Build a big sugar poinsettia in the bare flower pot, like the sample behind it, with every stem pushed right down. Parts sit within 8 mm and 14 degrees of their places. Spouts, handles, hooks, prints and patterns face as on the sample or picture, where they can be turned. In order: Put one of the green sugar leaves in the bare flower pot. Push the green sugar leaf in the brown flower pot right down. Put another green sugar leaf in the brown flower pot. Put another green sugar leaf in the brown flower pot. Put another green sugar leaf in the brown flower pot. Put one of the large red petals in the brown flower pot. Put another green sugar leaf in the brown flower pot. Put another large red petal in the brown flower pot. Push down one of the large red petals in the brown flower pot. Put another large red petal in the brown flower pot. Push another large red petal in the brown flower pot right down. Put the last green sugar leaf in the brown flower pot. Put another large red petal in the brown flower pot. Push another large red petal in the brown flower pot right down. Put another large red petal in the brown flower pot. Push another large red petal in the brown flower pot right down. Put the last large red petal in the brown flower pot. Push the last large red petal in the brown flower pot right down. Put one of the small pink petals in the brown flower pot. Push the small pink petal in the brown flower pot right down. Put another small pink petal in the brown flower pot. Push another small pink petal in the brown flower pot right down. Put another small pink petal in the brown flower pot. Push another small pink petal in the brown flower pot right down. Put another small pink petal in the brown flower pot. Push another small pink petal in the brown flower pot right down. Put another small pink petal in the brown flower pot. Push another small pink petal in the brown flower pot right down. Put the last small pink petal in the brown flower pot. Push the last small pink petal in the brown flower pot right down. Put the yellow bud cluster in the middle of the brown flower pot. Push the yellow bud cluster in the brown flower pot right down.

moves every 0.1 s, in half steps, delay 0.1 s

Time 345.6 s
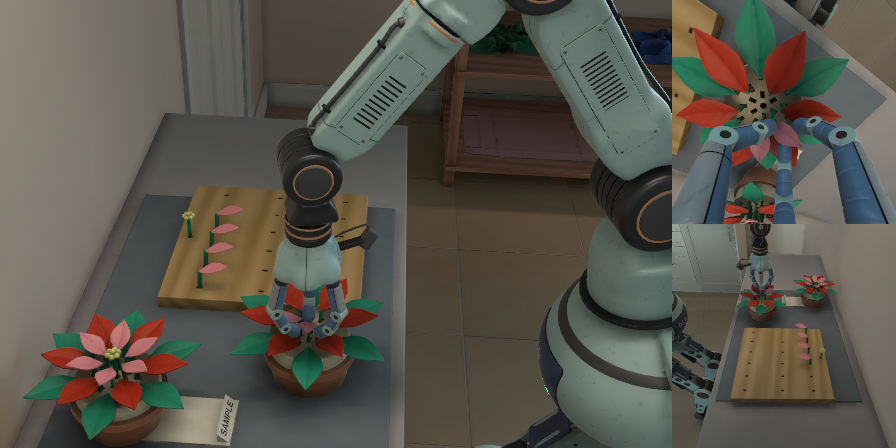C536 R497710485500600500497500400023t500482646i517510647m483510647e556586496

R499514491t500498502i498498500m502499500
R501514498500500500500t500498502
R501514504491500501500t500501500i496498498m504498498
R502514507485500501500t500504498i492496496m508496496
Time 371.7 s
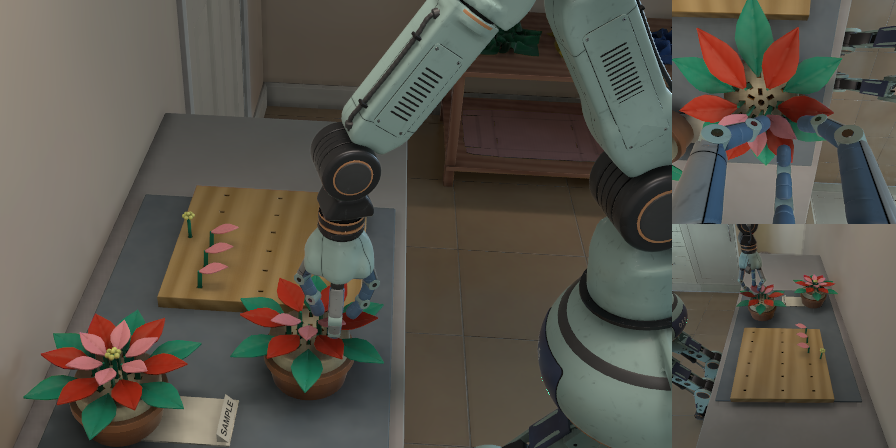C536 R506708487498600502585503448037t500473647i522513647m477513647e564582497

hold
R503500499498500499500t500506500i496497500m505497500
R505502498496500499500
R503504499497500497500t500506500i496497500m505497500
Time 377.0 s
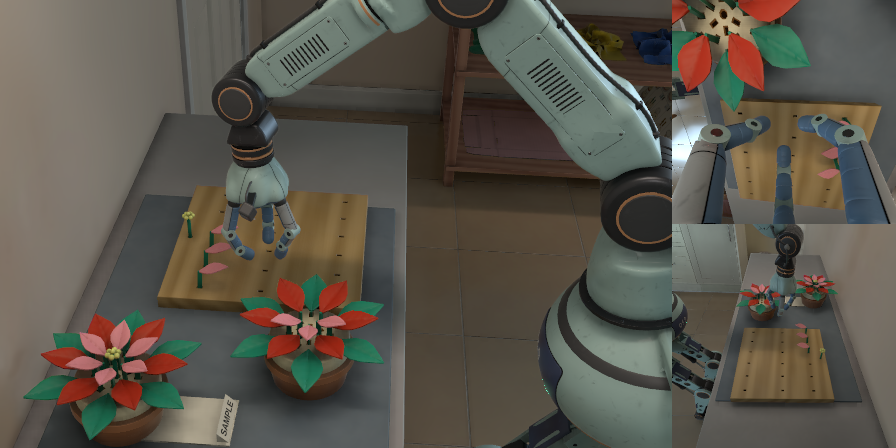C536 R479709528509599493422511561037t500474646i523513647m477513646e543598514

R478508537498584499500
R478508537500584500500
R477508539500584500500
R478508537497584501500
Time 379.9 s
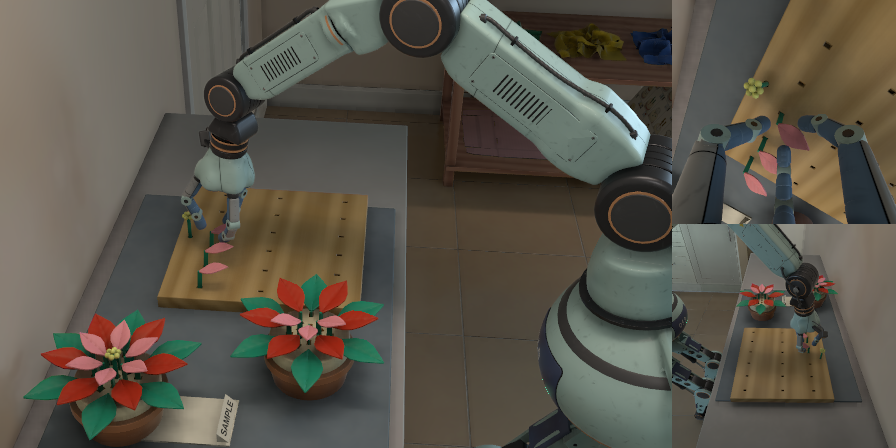C536 R457724560484599500599516497037t500474646i523513647m477513646e533615529

hold
Rt500502501i498499501m502499501
hold
Rt500502501i498498500
Rt500502501i497498499m503498500
Rt500503500i497498499m503498499
Rt500503500
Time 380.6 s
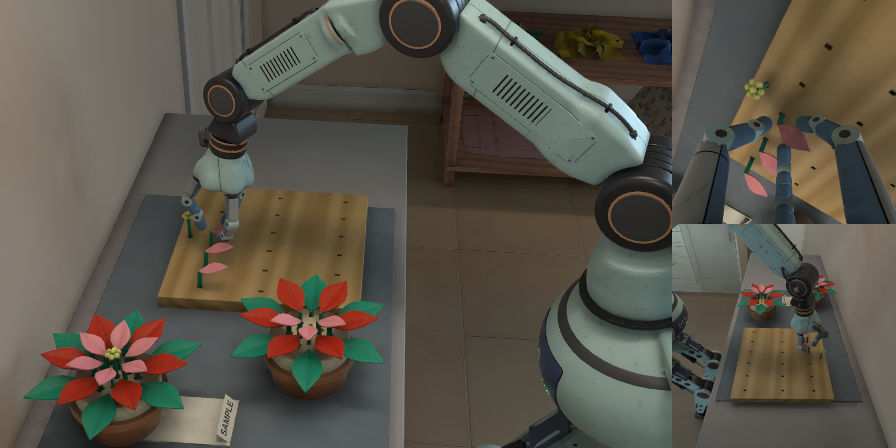C536 R457724560484599500599516497032t500476648i521512647m479512647e533615529

Ri497499499m503499499
Rt500503500i496499499m504499499
hold
Rt500503500m505500499
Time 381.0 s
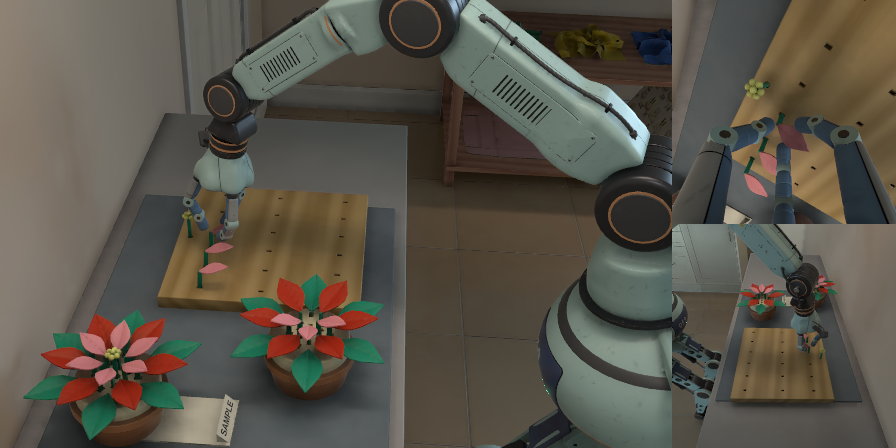C536 R457724560484599500599516497028t500479648i519511647m480511647e533615529

Rt500503500i496500499
Rt500503500
hold
hold
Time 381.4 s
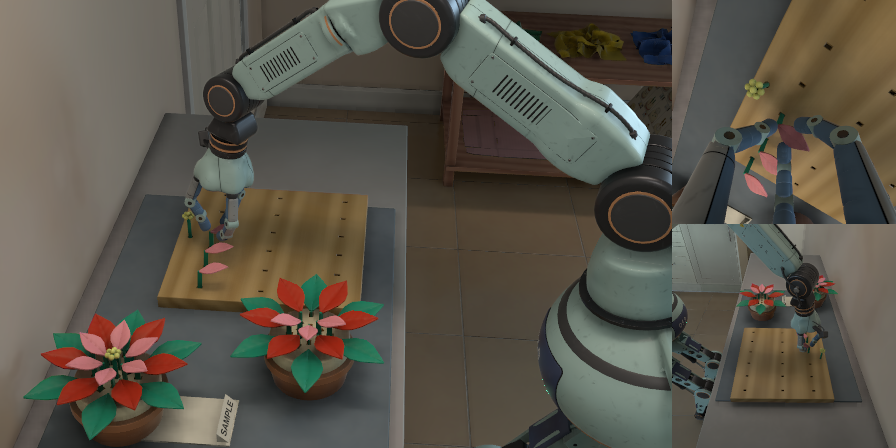C536 R457724560484599500599516497024t500483648i519511647m481511647e533615529

hold
R500498500
R499496502
R499494502
R500492500
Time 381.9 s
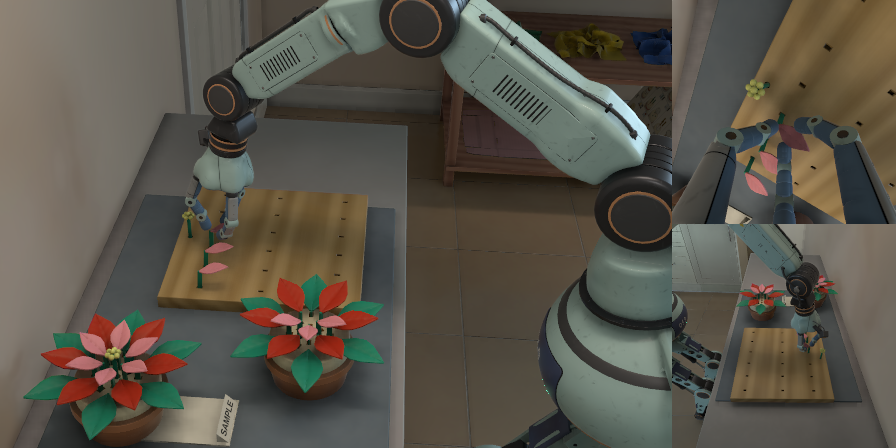C536 R457723560484599500599516497024t500484648i519511647m482511647e533615529

R500492500
R500492500
R500492500
hold
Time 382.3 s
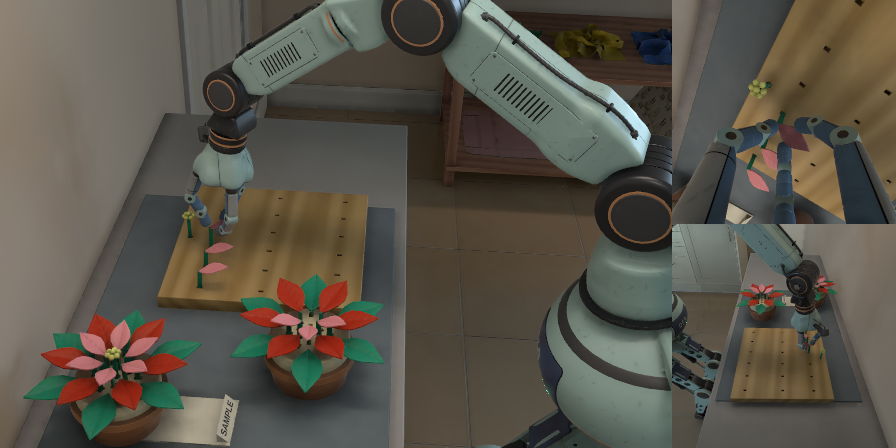C536 R457721560484599500599516497024t500484648i519511647m482511647e533614529

hold
R500500500
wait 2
R500498500
R500496500
R500492500
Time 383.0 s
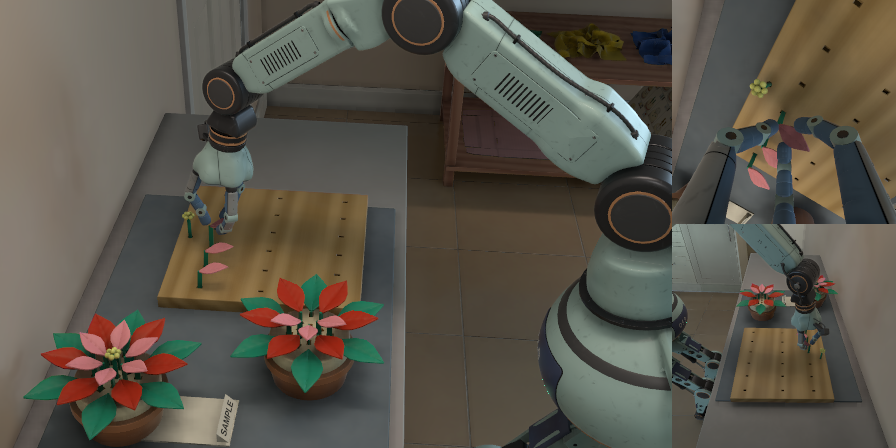C536 R457721560484599500599516497024t500484648i519511647m482511647e534614529

R500488500
R500486500
R500480500
R503460497
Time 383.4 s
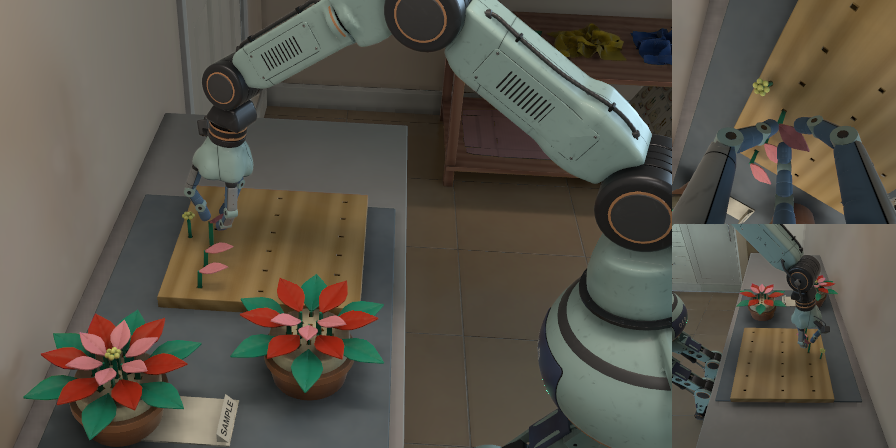C536 R457718560484599500599516497024t500484648i519511647m482511647e534613529

R509440486500496500500
R530428458500490500500
R549424429500484500500
R563438408500480500500
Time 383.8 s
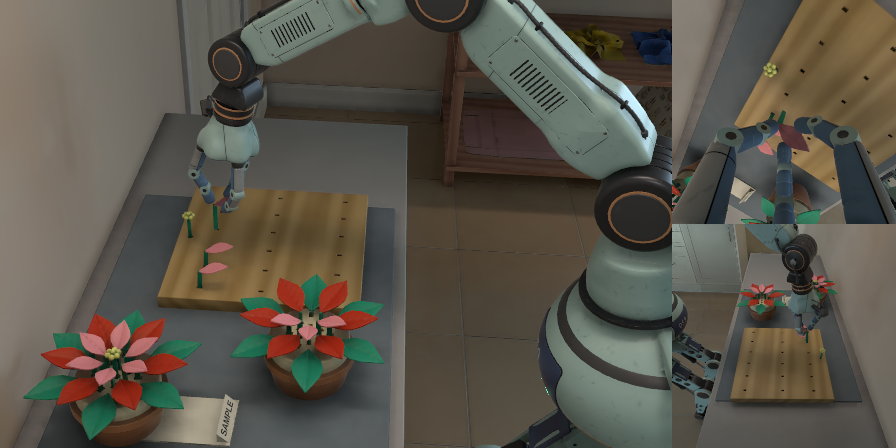C536 R461705554483599500599517502024t500484648i519511647m482511647e540604525

R569456397499476497500
R573464392499476497500
R573466392498476499500
R576472391498474499500
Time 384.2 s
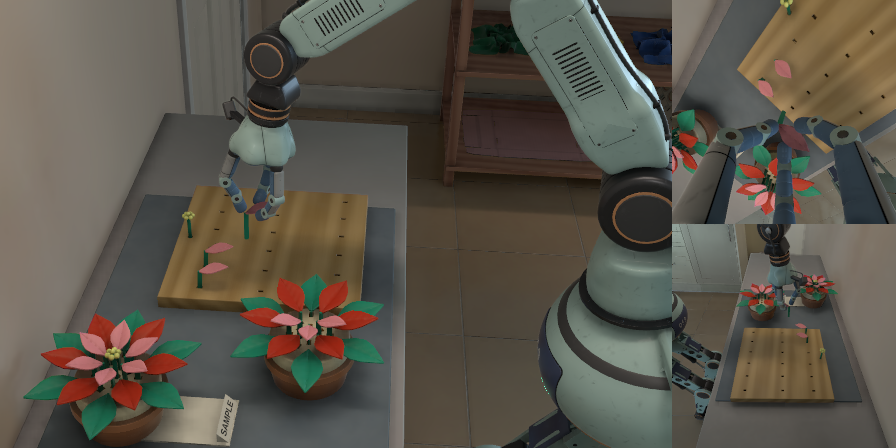C536 R477695532484599497597517519024t500484648i519511647m482511647e554588514

R575478393498474499500
R573492392498474499500
R571508394498476499500
R564530406498480499500
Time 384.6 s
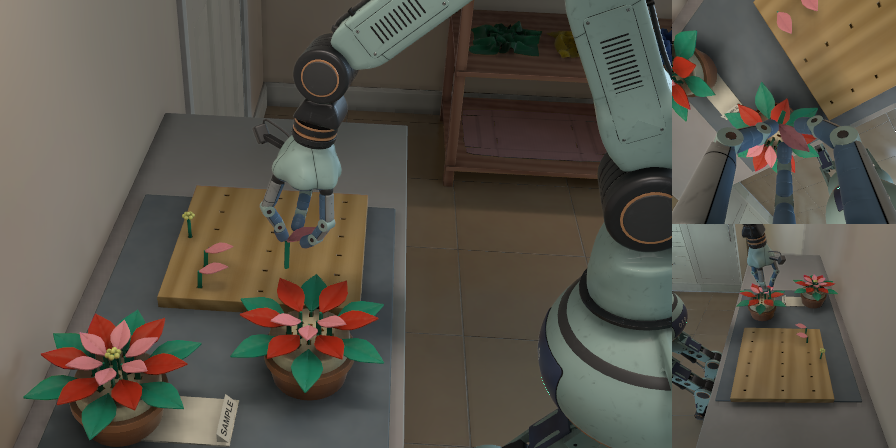C536 R493692510484598494591517537024t500484648i519511647m482511647e570579505

R550544427500482500500
R532546454498488499500
R517538476498494499500
R507522492
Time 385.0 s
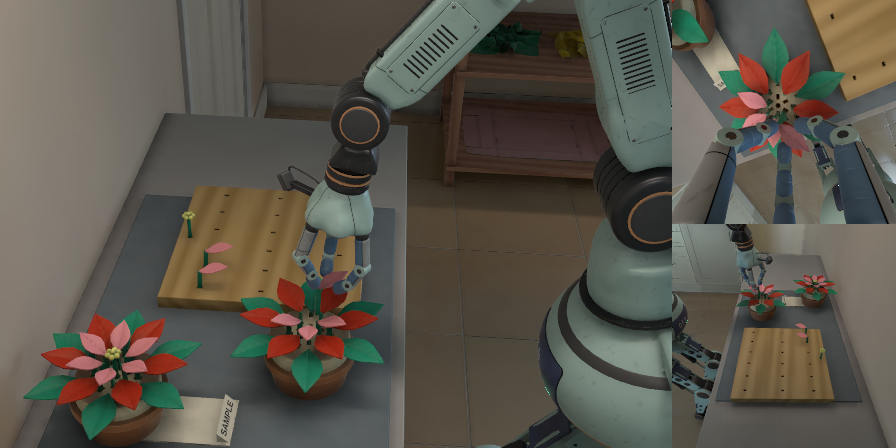C536 R503701496484598492587518546024t500484648i519511647m482511647e574577502

R501508498
hold
hold
R499510502
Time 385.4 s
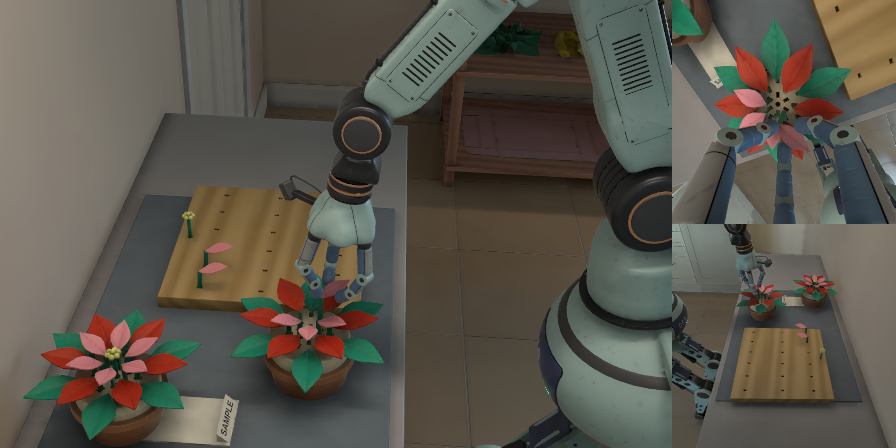C536 R503703496484598492587518547024t500484648i519511647m482511647e572578502

R501520503501500498500
R502518501
R501512498501498498500
R501508498503498499500
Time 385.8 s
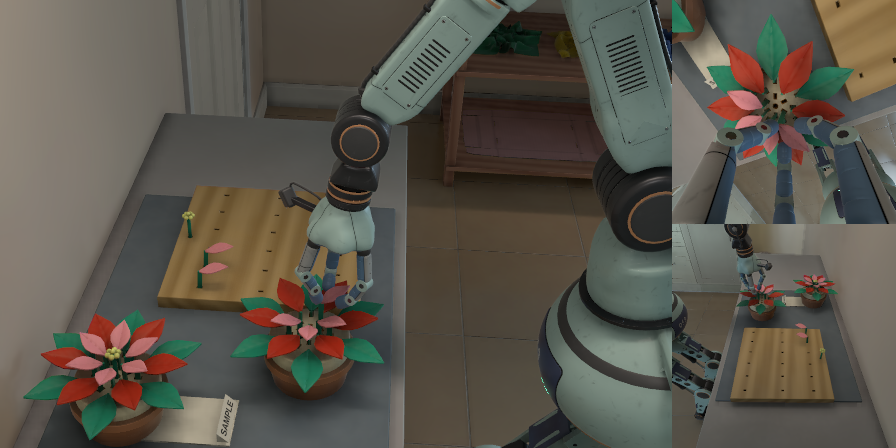C536 R504706496485599492587517547024t500484648i519511647m482511647e570579502

R499506497503498497500
R497504497506496489500
R495504496511496483500
R496502499507498486500
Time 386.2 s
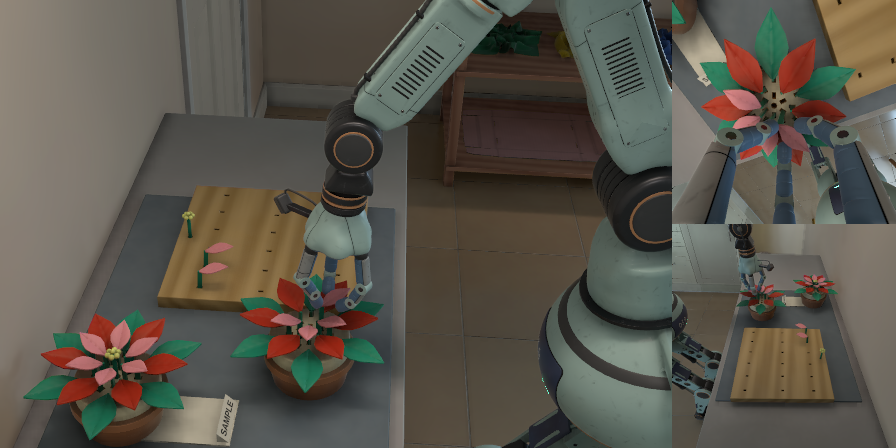C536 R503707495491600496586510550024t500484648i519511647m482511647e568580501

R498500499
hold
hold
Rt500504500i499499500m500499500
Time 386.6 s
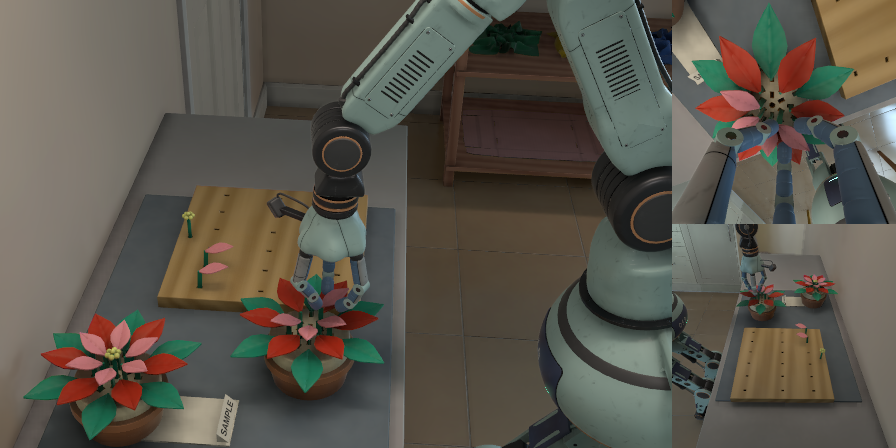C536 R503707495495600498586505550024t500484648i519511647m482511647e565581501

hold
Rt500504499i498498499m501498499
Rt500503499i497498499
Ri496499498m502500499
